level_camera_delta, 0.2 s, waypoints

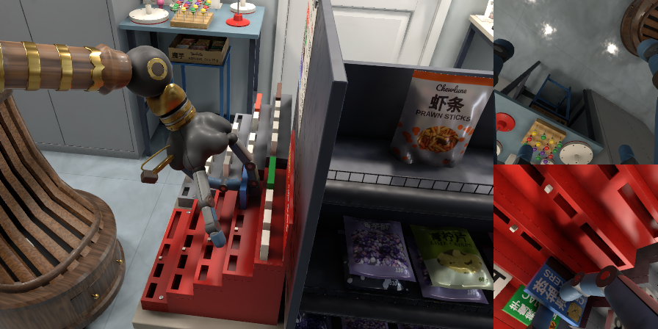R -5 519 567, 53 85 -7, 10 2 99, 195, tips 0 -142 158, -14 0 157, 0 140 160, -33 -1 185. L -192 261 1462, 0 100 0, -29 0 -96, 195, tips 0 110 179, 110 0 179, 0 -110 179, -110 0 179. Camera 665, 2 62 78, 100 -4 0

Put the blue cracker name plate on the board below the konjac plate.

R501499501500500500500t500500500i499500499m500500500r506500498 L500500500500500500500
